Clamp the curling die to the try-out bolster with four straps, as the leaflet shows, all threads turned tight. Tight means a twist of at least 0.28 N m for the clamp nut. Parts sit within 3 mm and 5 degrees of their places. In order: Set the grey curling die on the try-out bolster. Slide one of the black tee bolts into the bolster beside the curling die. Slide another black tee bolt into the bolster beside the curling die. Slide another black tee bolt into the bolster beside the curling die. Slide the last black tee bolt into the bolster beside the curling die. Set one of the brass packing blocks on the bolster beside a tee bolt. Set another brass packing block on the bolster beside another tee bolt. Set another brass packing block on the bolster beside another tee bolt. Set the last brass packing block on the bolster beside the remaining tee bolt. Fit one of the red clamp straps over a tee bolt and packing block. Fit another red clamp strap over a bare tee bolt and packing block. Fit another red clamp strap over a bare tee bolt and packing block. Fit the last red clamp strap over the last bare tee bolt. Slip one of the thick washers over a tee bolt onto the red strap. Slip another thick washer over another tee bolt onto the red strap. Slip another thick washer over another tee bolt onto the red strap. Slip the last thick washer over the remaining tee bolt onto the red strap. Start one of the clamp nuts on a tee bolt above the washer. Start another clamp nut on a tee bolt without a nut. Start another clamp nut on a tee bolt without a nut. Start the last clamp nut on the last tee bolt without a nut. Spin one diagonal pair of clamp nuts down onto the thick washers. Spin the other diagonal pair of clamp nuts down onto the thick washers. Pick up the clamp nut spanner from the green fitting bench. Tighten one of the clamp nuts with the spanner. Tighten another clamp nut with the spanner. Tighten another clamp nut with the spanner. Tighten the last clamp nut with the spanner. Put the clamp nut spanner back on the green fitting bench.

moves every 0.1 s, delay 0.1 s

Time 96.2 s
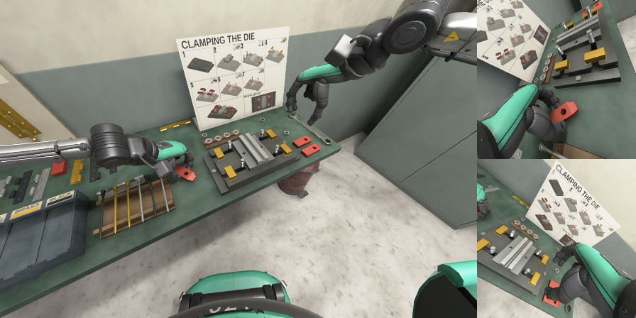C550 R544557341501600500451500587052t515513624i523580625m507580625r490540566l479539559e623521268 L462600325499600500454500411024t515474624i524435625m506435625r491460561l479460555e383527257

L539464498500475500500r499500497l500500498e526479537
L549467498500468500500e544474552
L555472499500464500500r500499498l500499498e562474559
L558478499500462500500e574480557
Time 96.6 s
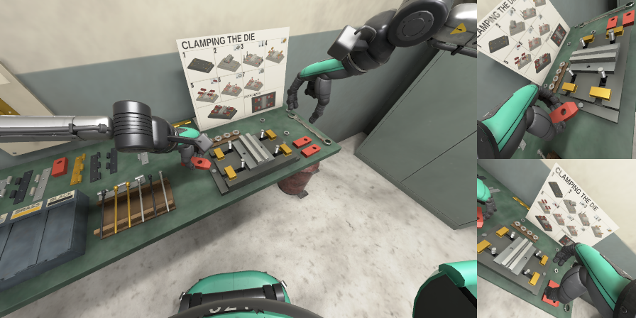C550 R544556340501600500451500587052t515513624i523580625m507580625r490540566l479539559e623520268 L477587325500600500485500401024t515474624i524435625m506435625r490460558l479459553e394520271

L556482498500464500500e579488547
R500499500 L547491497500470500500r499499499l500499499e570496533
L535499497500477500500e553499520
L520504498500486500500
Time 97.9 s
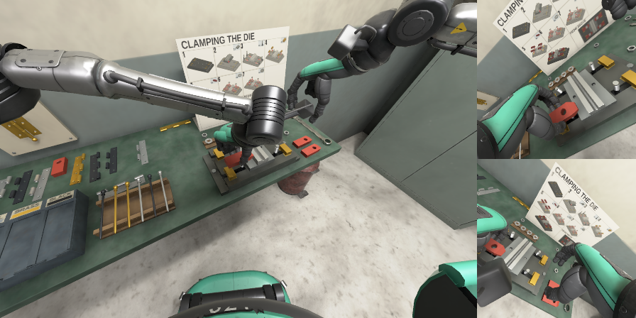C550 R544556340501600500451501587052t515513624i523580625m507580625r490540566l479539559e623520268 L505582324500600500547500412024t515474624i524435625m506435625r490457555l478458551e433515294

L500505500
L500507500
L500510500
L500512500
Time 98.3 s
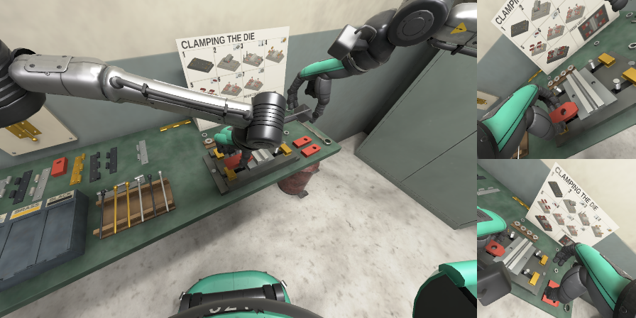C550 R544556340501600500451500587052t515513624i523580625m507580625r490540566l479539559e623520268 L504584324499600500548500412024t515474624i524435625m506435625r490457555l478458551e434516294

L500512500
L499511499500501500500
L499508499
L500504500
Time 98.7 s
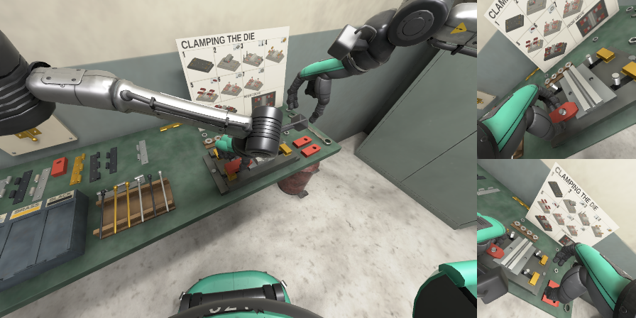C550 R544556340501600500451501587052t515513624i523580625m507580625r490540566l479539559e623520268 L504590324499600500547500412024t515474624i524435625m506435625r490457555l478458551e434519295

L500501500
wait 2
Lt501485496i499508498m500507498
Lt501500500i500501500m500501500
Lt500501500i500499500m500499500
L500499500t500501500i500498500m500498500
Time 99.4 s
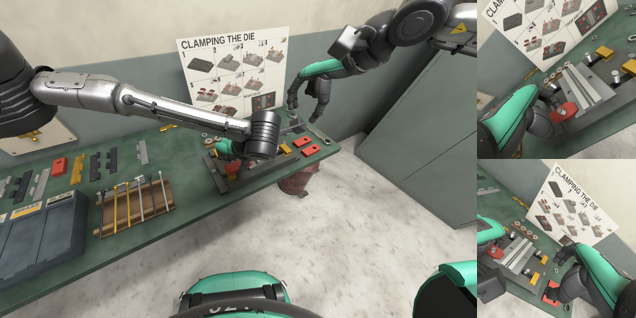C550 R544556340501600500451500587052t515513624i523580625m507580625r490540566l479539559e623520268 L504591324499600500547500412025t515475624i524434626m506434625r490457555l478458551e434520295

L500494500t500501500i500498500m500498500
L499488500t500502500i500497500m500497500
L494483500500502500500t500507500i500492500m500492500r500502504l501502502
L486481500499504501500t500511500i500487500m500487500r500501503l500501502e483487493
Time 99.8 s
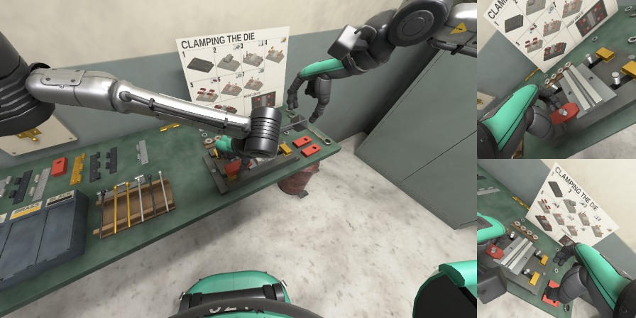C550 R544556340501600500451501587052t515513624i523580625m507580625r490540566l479539559e623520268 L504589324499600500547500412030t515477625i524432626m506432625r490457555l478458551e434519294

L472485501499508501500t500509500r500502507l500501504e469488488
Re500498499 L459491503500512502500r500501504l500501503e453491481
L448497504500516502500t500501500l501503504e442498473
L442499504500518502500r500500502l501501504e436499463
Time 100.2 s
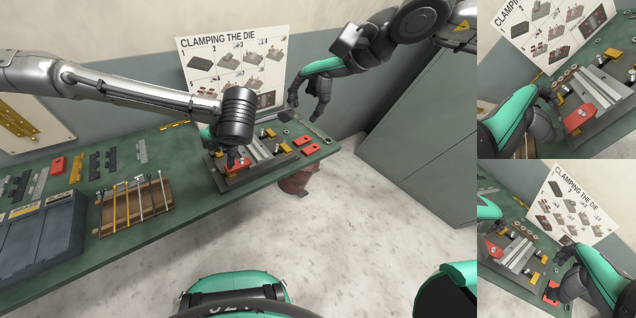C550 R544556340501600500451501587052t515513624i523580625m507580625r490540566l479539559e623520268 L493582324497600499537500407053t515487625i524419626m506419626r490459562l478459555e421514289

L439504502499519502500r500500502l501501503e436506455
L438503503500519503500r500500502e441510448
L438503504500518503500r500500502l500500501e448513443
L439503504500518503500r500500502
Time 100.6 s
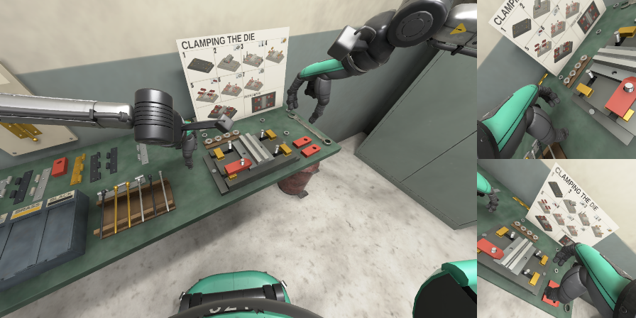C550 R544556341501600500451500587052t515513624i523580625m507580625r490540566l479539559e623520268 L468584327493600500511501401053t515487625i524419626m506419626r490460564l479461559e395516271

L439503504500519503500
L438502503501519502500
L437503503501519502500
L437503503501519503500
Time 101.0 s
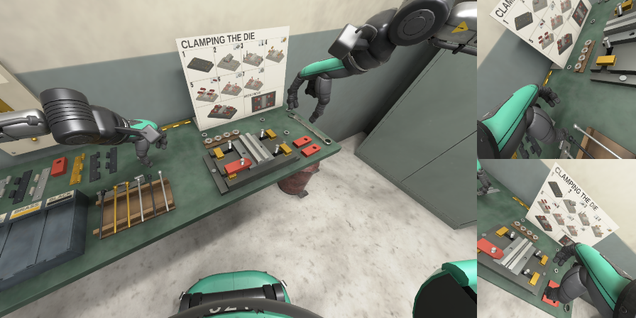C550 R544556340501600500451500587052t515513624i523580625m507580625r490540566l479539559e623520268 L442585328490600502484501401053t515487625i524419626m506419626r490460566l479461559e379525246

L438503503501519503500
L439503504502519503500
L438503504502519503500
L438503504501519503500
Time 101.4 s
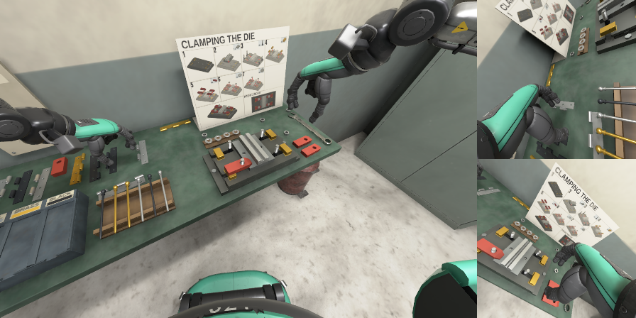C550 R544556340501600500451500587052t515513624i523580625m507580625r490540566l479539559e623520268 L416586330489599507458501409053t515487625i524419626m506419626r490460566l479461559e375532228

L439503503501519502500
L439503503502519502500
L441503503502519502500
L443502503502518502500
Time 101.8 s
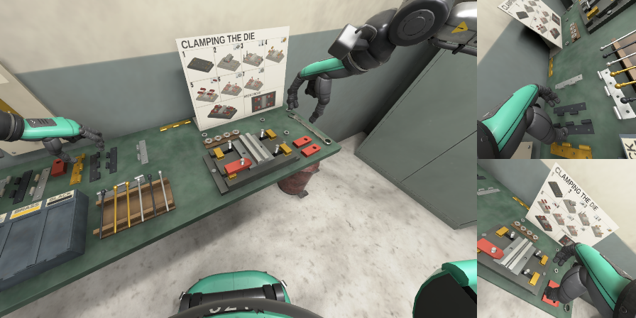C550 R544556340501600500451500587052t515513624i523580625m507580625r490540566l479539559e623520268 L390588331489599512435501424053t515487625i524419626m506419626r490460566l479461559e375533225

L446503503502517502500e501492525
L449504503502516502500e503491530
L458505503502513502500e505493530
L469507502501510501500
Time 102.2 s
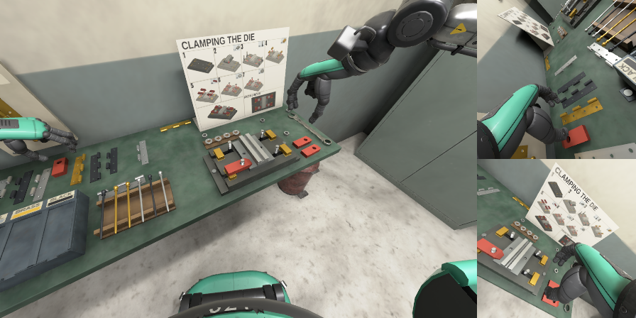C550 R544556341501600500451500587052t515513624i523580625m507580625r490540566l479539559e623520268 L368589333491598517418502443053t515487625i524419626m506419626r490460566l479461559e376531235

L482506502501506501500
L491506500
hold
hold
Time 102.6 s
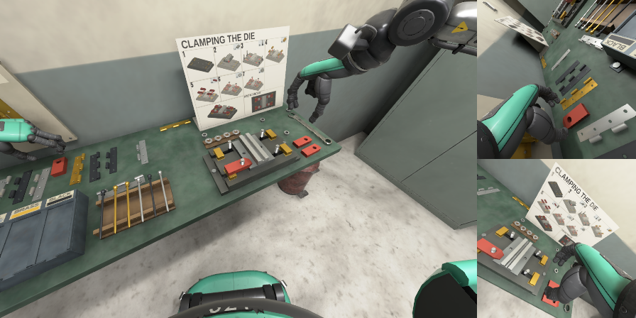C550 R544556340501600500451501587052t515513624i523580625m507580625r490540566l479539559e623520268 L359592333492598519413503451053t515487625i524419626m506419626r490460566l479461559e378530243

hold
hold
L500504500t500495500i500505500m500505500
L500509499
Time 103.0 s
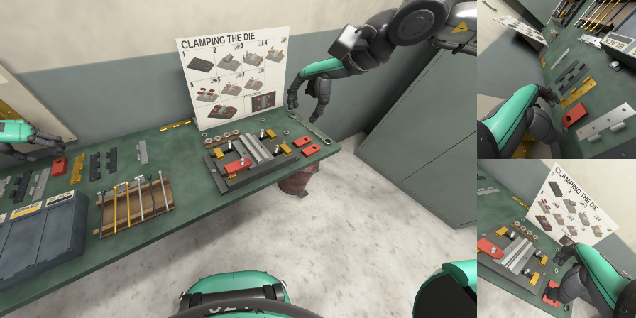C550 R544556340501600500451501587052t515513624i523580625m507580625r490540566l479539559e623520268 L359592333492598519413503451053t515487625i524419626m506419626r490460566l479461559e378530243

L501516498t500495500i500505500m500505500
L501520497500499500500t500495500i500506500m500505500
L501520497i500506500m501505500
L501516498t500496500i500506500m501505500
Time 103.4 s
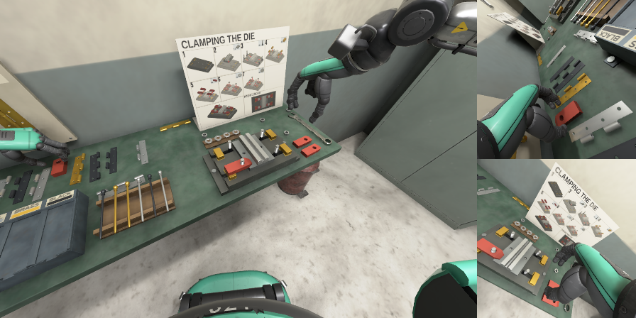C550 R544556340501600500451501587052t515513624i523580625m507580625r490540566l479539559e623520268 L359599332492598519413502450039t515481625i524427626m506426626r490460566l479461559e378532243

L501510500t500495500i500506500m500505500
L500505500t500495500i500506500m500505500
L500502500t500495500i500506500m500506500
Lt500494500i500501500m500506500
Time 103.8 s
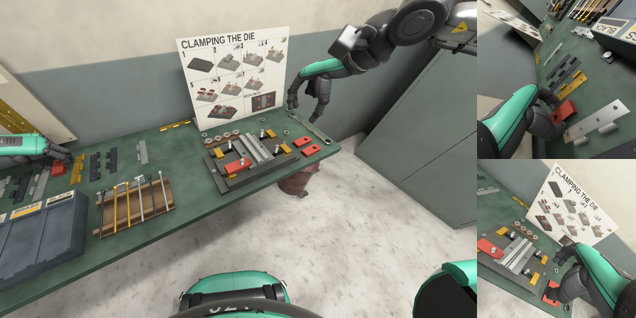C550 R544556340501600500451500587052t515513624i523580625m507580625r490540566l479539559e623520268 L359603332492598519413503450028t515476625i524432626m506432626r490460566l479461559e378533243

Lt500494499i499504499m500502499
Lt501483495i499509497m499506497r500500498l500500498
Lt503474491i498514496m499511495r500500497l501500497
L500500499t503471489i498516495m499514494
L500498499i498517495m500515494r500500497l501499497
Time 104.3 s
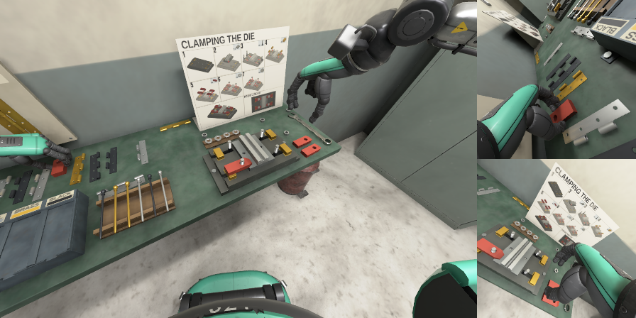C550 R544556340501600500451500587052t515513624i523580625m507580625r490540566l479539559e623520268 L359603332492598519413503450024t515473624i524434626m506434625r490460564l479461558e378533244

L500494500r500500497
L503487500t502480494i499513496m500511496l500500498
L510480500t502477493i498513496m499511496r500500497l500500498
L523476500t502474491i498514495m499513495l500500498
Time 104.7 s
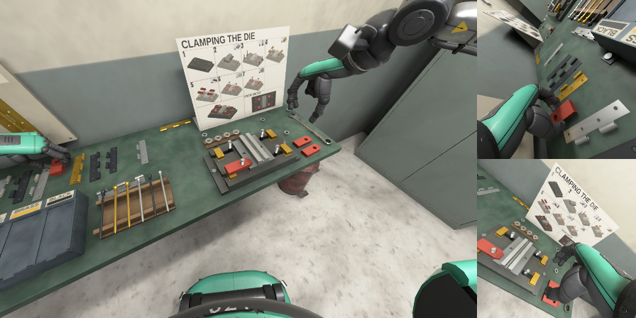C550 R544556340501600500451501587052t515513624i523580625m507580625r490540566l479539559e623520268 L360601332492598519413502450024t515474624i524434626m507434625r490460561l479460555e378533242

L535477500t503471489i497516495m499514494r500499497l500499498
L548480500l500499498
L556484500
L561486500t503471490r499499499l500499499
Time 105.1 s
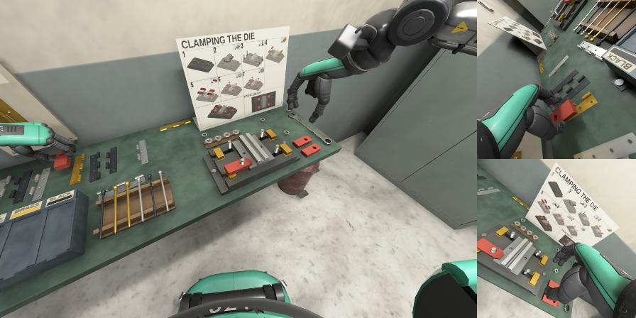C550 R544556340501600500451501587052t515513624i523580625m507580625r490540566l479539559e623520268 L373592332491598519413502450024t515473624i524435626m507434625r490459558l479460552e376532234

L562485500
L562485499
L561486499r500499499
L561486500
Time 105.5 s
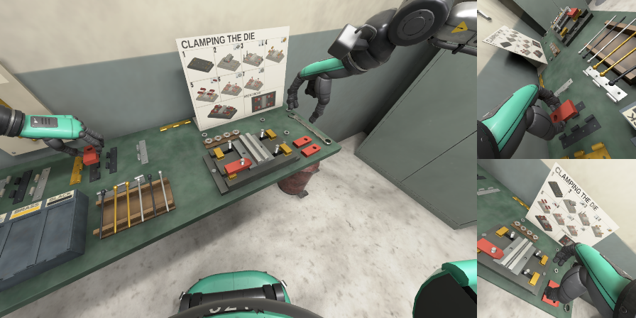C550 R544556340501600500451501587052t515513624i523580625m507580625r490540566l479539559e623520268 L398587332491598519413501450024t515473624i524435626m507434625r490458557l478459551e376532230

L561486500
L562486500
L561487499e503490521
L560486500e505486524
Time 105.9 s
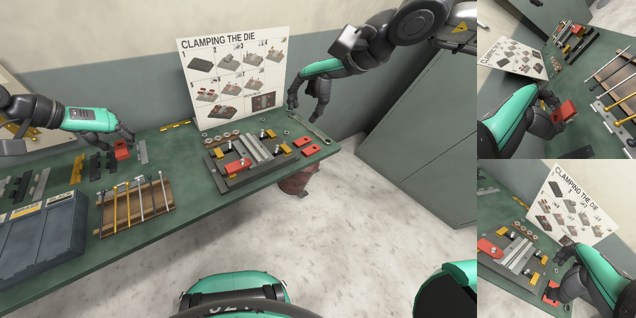C550 R544556340501600500451501587052t515513624i523580625m507580625r490540566l479539559e623520268 L424581332491598519413501450024t515474624i524435626m507434625r490458556l478459551e376530235

L557486500e508485527
L551488499e508487526
L543490499e509488524
L531492500e508491518
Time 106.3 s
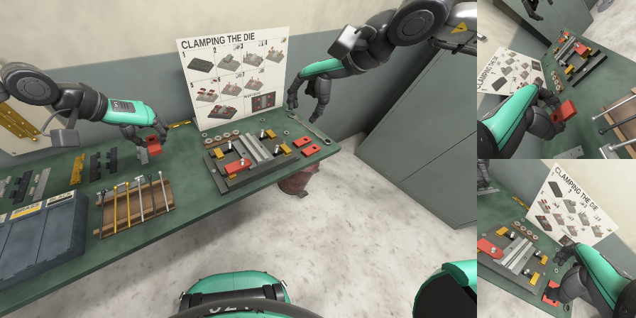C550 R544556340501600500451500587052t515513624i523580625m507580625r490540566l479539559e623520268 L448576332490598519413501450024t515474624i524435626m507434625r490458556l478459551e379524246

L519494500e505494511
L508498499e503497505
L503498499
hold
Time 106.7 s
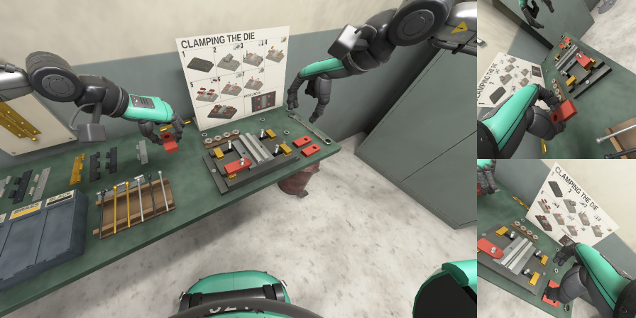C550 R544556340501600500451501587052t515513624i523580625m507580625r490540566l479539559e623520268 L457574332491598519414502450024t515474624i524435626m507434625r490458556l478459551e382521251

hold
hold
B500496503
B501488508
B502479515
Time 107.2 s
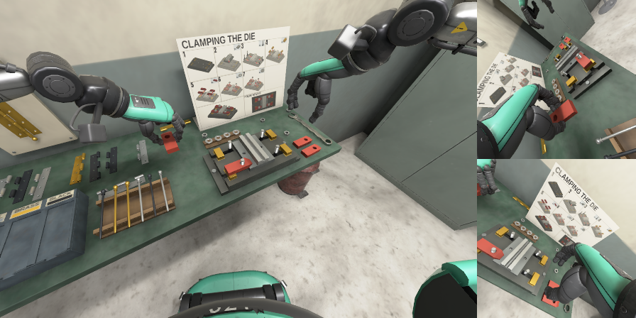C550 R544556340501600500451501587052t515513624i523580625m507580625r490540566l479539559e623520268 L457574332491598519414502450024t515474624i524435626m507434625r490458556l478459551e382521252

Lt504471490r500499499 B503471521
B503464526
B504457531
B504451536
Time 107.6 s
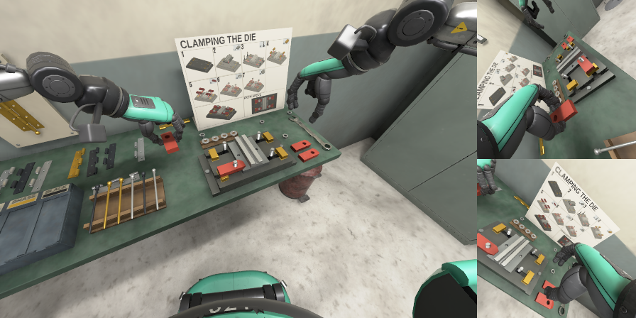C550 R544556340501600500451501587052t515513624i523580625m507580625r490540566l479539559e621520266 L457574332491598519413502450024t515474624i524435626m507434625r490457556l478459551e380521253

B505445540
B506441543
B507438545
B507436547
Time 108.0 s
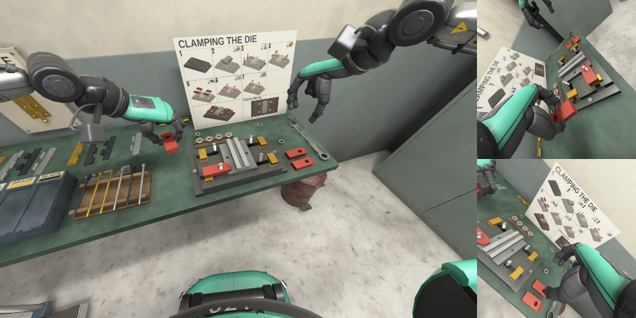C550 R544556341501600500451500587052t515513624i523580625m507580625r490540566l479539559e620520266 L457574332491598519413502450024t515474624i524435626m507434625r490457556l478459551e379521253

B507435548
B507436548
B507437546
B507440544
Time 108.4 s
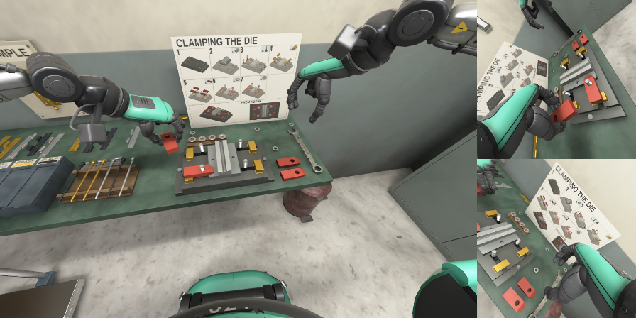C550 R544556340501600500451500587052t515513624i523580625m507580625r490540566l479539559e620520266 L457574332491598519413502450024t515474624i524435626m507434625r490457556l478459551e379521253

B506443541
B505448538
B504454534
B504461529
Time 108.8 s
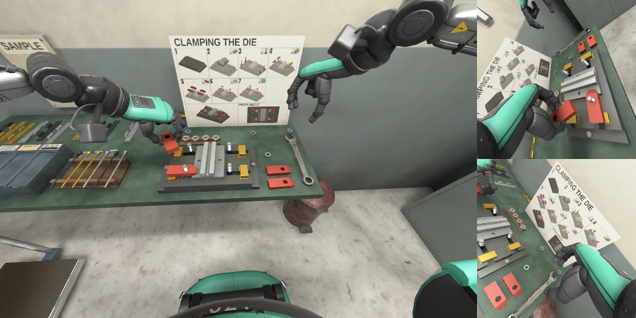C550 R544556340501600500451501587052t515513624i523580625m507580625r490540566l479539559e620520266 L457574332491598519413502450024t515474624i524435626m507434625r490457556l478459551e379521253

B503468523
B502475518
B501484512
B500492505
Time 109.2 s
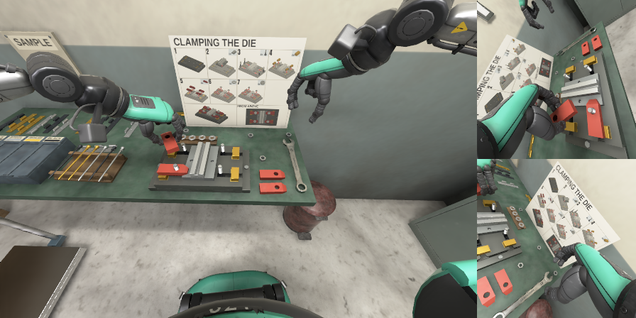C550 R544556340501600500451501587052t515513624i523580625m507580625r490540566l479539559e622520267 L457574332491598519413502450024t515474624i524435626m507434625r490457556l478459551e380521252

hold
hold
hold
hold
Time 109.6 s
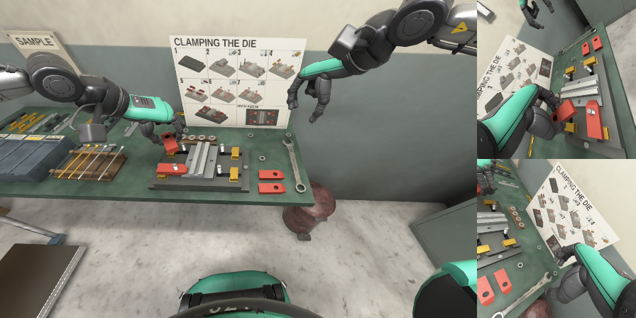C550 R544556340501600500451501587052t515513624i523580625m507580625r490540566l479539559e623520268 L457574332491598519413502450024t515474624i524435626m507434625r490457556l478459551e382521252

hold
hold
hold
hold
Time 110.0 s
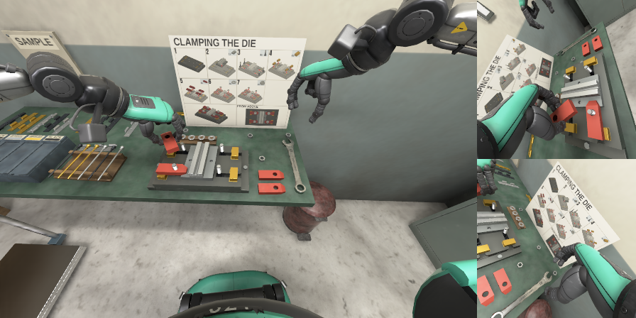C550 R544556340501600500451501587052t515513624i523580625m507580625r490540566l479539559e623520268 L457574332491598519413502450024t515474624i524435626m507434625r490457556l478459551e381521252

L505499501500496500500
L513499502500491500500
L524501505500482500500
L534502507500474500500
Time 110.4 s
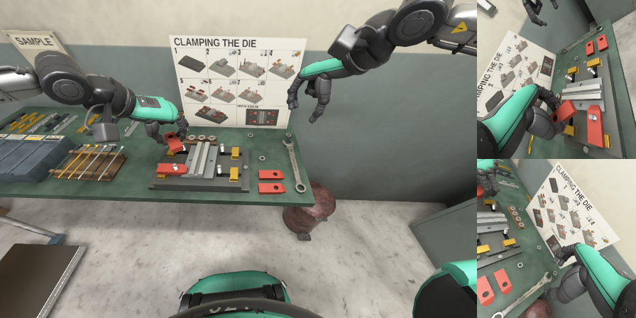C550 R544556340501600500451501587052t515513624i523580625m507580625r490540566l479539559e623520268 L461574333489598518418502442024t515474624i524435626m507434625r490457556l478459551e383520253

L544503509500468501500e532488547
L550504511501464500500
L552505512501461499500
L550506512501462500500
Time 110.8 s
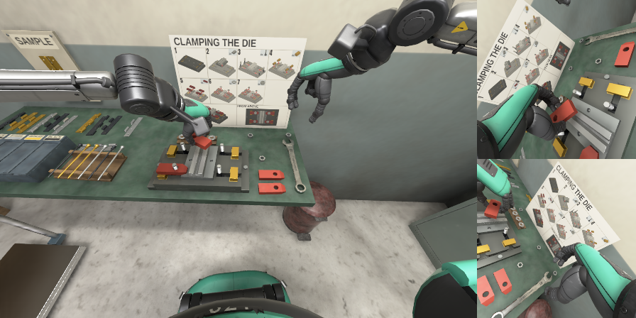C550 R544556340501600500451501587052t515513624i523580625m507580625r490540566l479539559e623520268 L479576337482598511454502411024t515474624i524435626m507434625r490457556l478459551e395515271

L542507509501469500500
L531508506501477500500
L517506503501485500500e530500514
L508505501e518500507
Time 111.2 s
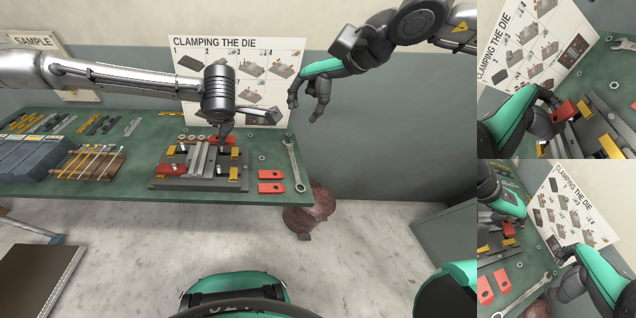C550 R544556340501600500451501587052t515513624i523580625m507580625r490540566l479539559e622520268 L494580340479598504493502400024t515474624i524435626m507434625r490457556l478459551e419514288

L502502500501498500500e506499502
hold
L500499500500500500500
L500498500
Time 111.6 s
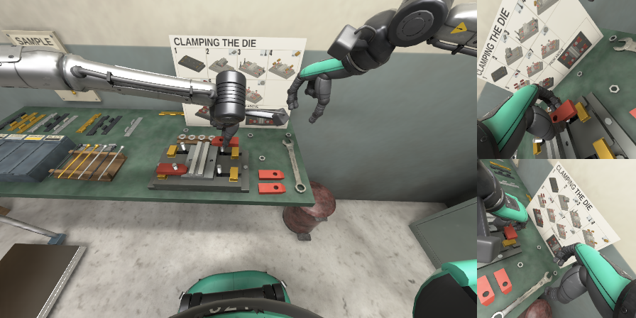C550 R544556340501600500451501587052t515513624i523580625m507580625r490540566l479539559e623520268 L495581340479598504497503400024t515474624i524435626m507434625r490457556l478459551e423514290

hold
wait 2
L500499499
hold
hold
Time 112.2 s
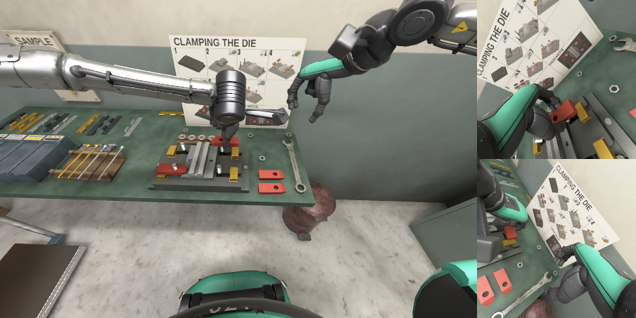C550 R544556340501600500451501587052t515513624i523580625m507580625r490540566l479539559e623520268 L495581340479598503497503400024t515474624i524435626m507434625r490457556l478459551e423514290

L499500500499500499500
L499501500
L499502500499500498500
L499503500499500498500i499515495m498514494
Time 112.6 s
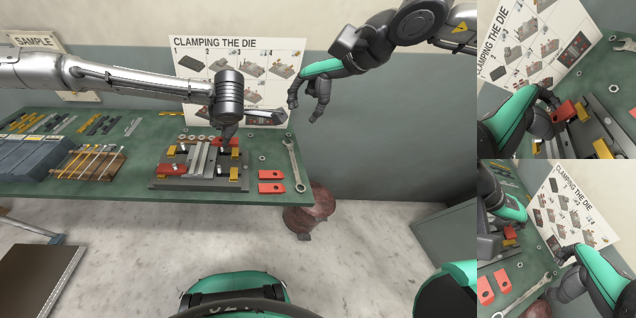C550 R544556340501600500451501587052t515513624i523580625m507580625r490540566l479539559e623520268 L495582340480598502497502400024t515474624i524435626m507434625r490457556l478459551e423515290

L499504500
L500506500
L501510499
L501513499
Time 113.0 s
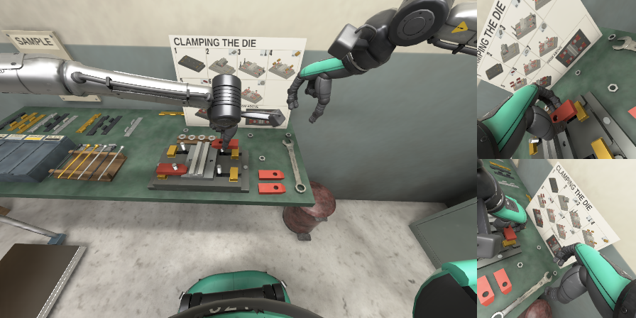C550 R544556340501600500451501587052t515513624i523580625m507580625r490540566l479539559e623520268 L495584340482598502497501400024t515474624i525435626m505434625r490457556l478459551e422516290

L500513500
L500511500500501500500
L500508499
L500504499
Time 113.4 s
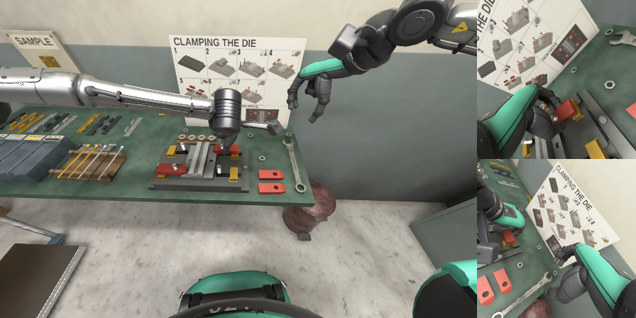C550 R544556340501600500451501587052t515513624i523580625m507580625r490540566l479539559e623520268 L495590340482598502496501400024t515474624i525435626m505434625r490457556l478459551e423519291

hold
Lm500513495
hold
hold
